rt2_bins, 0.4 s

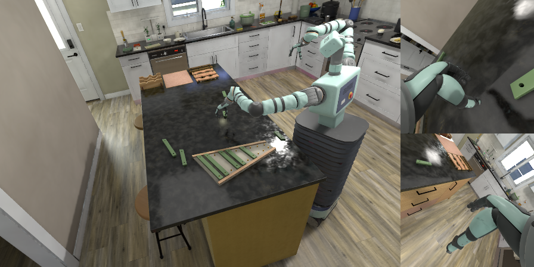R 378 -156 342, 0 0 -100, 98 -20 0, 81, tips 13 -10 103, 18 89 104, 3 90 105. L 557 459 66, 1 -1 -100, -54 -84 0, 42, tips 13 -12 105, 17 -67 106, 4 -67 105. Base. Camera -456 1397 976, 65 -46 -61, -65 -75 -12

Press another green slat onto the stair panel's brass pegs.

0 128 128 128 128 128 128 0 128 128 128 128 128 128 128 128 128 164 76 123 128 130 113 121 128 128 128 128 128 128 128 128 128 128 128 128
